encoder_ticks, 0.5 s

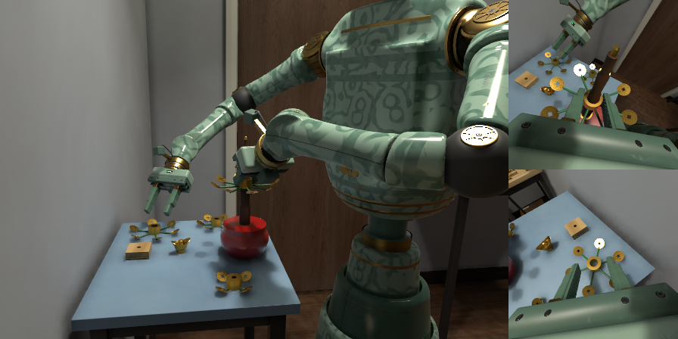R joints 45 57 -70 83 -78 25 -58, 536 -287 56, 53 54 -65, 71 -70 0, 47. L joints 56 29 -75 108 -119 52 -37, 389 -69 176, 1 -80 -60, -100 0 -1, 30. Torso joints 368. Base. Camera 744 632 383, -46 -86 -23, -88 47 2
2565,2700,1252,2995,1155,2331,1385,47,2688,2376,1195,3282,692,2634,1624,30,368,0,0,2048

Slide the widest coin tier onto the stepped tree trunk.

2564,2700,1253,2994,1156,2331,1384,47,2645,2365,1178,3224,709,2588,1567,26,368,0,0,2048
